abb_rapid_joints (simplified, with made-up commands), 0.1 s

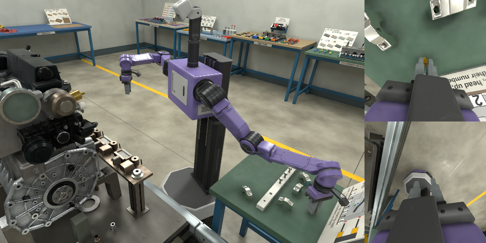R joints 98 109 88 134 53 117 -163, 319 -411 176, 0 0 -100, -50 -86 0, 30. L joints 150 143 112 59 -31 129 -71, -139 763 20, 0 0 -100, -99 17 0, 11. Torso joints 667. Base. Camera 690 1138 823, -40 -77 -49, -90 44 3
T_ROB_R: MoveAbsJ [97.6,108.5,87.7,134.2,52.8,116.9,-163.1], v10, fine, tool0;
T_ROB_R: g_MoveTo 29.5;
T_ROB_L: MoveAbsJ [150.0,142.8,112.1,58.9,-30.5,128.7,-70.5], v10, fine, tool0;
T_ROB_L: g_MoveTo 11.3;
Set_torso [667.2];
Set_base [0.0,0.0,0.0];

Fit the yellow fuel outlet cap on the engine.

T_ROB_L: MoveAbsJ [148.6,142.8,111.9,60.0,-30.4,131.0,-71.2], v60, fine, tool0;
T_ROB_L: g_MoveTo 0.5;
